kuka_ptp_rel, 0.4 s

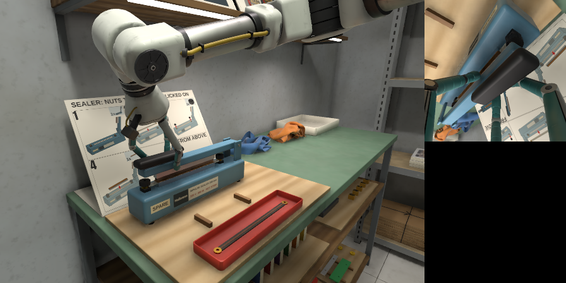R joints 85 25 -102 97 60 -98 74, 659 -157 136, 28 -45 -85, 96 8 27, 33, tips 0 -35 203, 13 10 201, -14 10 201. Torso joints 418. Camera 198 204 342, 63 -73 -28, -76 -65 0

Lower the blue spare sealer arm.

PTP_REL {A1 0.29, A2 -0.12, A3 0.29, A4 0.01, A5 0.33, A6 -0.36, A7 -0.14}
GRIP(53.1)
SET_thumb({thumb_x 0.0, thumb_y -5.3, thumb_z -2.6})
SET_index({index_x 15.3, index_y 8.3, index_z -1.2})
SET_middle({middle_x -14.7, middle_y 8.1, middle_z -1.0})
